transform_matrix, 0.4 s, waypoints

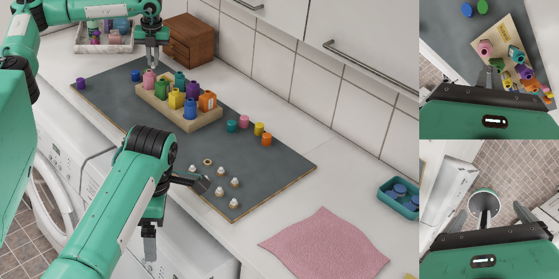R 470 -172 306, 0 0 -100, 0 -100 0, 110. L 368 690 165, 0 0 -100, 100 -2 0, 11. Base. Camera 572 -866 1101, 0 78 -63, 100 3 3
right matrix: 1.000 0.000 -0.002 0.470 0.000 -1.000 -0.001 -0.172 -0.002 0.001 -1.000 0.306; gripper: 0.110
left matrix: 0.020 1.000 0.001 0.368 1.000 -0.020 0.002 0.690 0.002 0.001 -1.000 0.165; gripper: 0.011
base: 0.000 0.000 0.000

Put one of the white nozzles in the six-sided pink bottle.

right matrix: 1.000 -0.001 -0.002 0.470 -0.001 -1.000 0.000 -0.172 -0.002 0.000 -1.000 0.306
left matrix: 0.020 1.000 0.000 0.352 1.000 -0.020 0.006 0.716 0.006 0.000 -1.000 0.153; gripper: 0.000
